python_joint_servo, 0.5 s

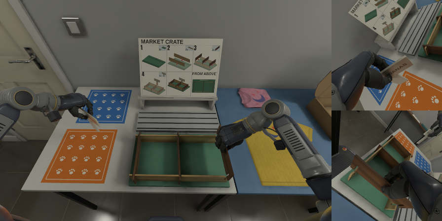R joints 68 49 -77 84 86 -94 -85, 406 -244 132, -1 3 -100, -15 99 3, 2, tips 15 38 124, 21 56 125, 4 54 125, -12 51 122, -28 52 110. L joints 77 69 -84 90 88 -58 -30, 513 326 219, 7 -5 -100, -81 58 -9, 1, tips 15 -38 124, 24 -54 126, 6 -55 126, -10 -43 56, -22 -42 51. Torso joints 672. Base. Head 0 50. Camera 111 0 729, 64 0 -77, 0 -100 0
right.servo_j([1.179, 0.855, -1.344, 1.474, 1.508, -1.645, -1.488])
right.gripper.move(0.002)
right.move_thumb(0.015, 0.038, 0.124)
right.move_index(0.021, 0.056, 0.125)
right.move_middle(0.004, 0.054, 0.125)
right.move_ring(-0.012, 0.051, 0.122)
right.move_little(-0.028, 0.052, 0.110)
left.servo_j([1.347, 1.197, -1.466, 1.564, 1.539, -1.009, -0.524])
left.gripper.move(0.001)
left.move_thumb(0.015, -0.038, 0.124)
left.move_index(0.024, -0.054, 0.126)
left.move_middle(0.006, -0.055, 0.126)
left.move_ring(-0.010, -0.043, 0.056)
left.move_little(-0.022, -0.042, 0.051)
torso.move(0.672)
base.move(0.000, 0.000, 0.000)
head.move(0.001, 0.869)

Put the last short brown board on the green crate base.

right.servo_j([1.179, 0.810, -1.370, 1.420, 1.465, -1.608, -1.549])
right.gripper.move(0.000)
right.move_thumb(0.015, 0.049, 0.121)
right.move_index(0.020, 0.050, 0.123)
right.move_middle(0.004, 0.053, 0.124)
right.move_ring(-0.012, 0.049, 0.121)
left.gripper.move(0.000)
left.move_thumb(0.016, -0.051, 0.120)
left.move_index(0.022, -0.047, 0.123)
left.move_middle(0.006, -0.049, 0.123)
left.move_ring(-0.011, -0.043, 0.056)
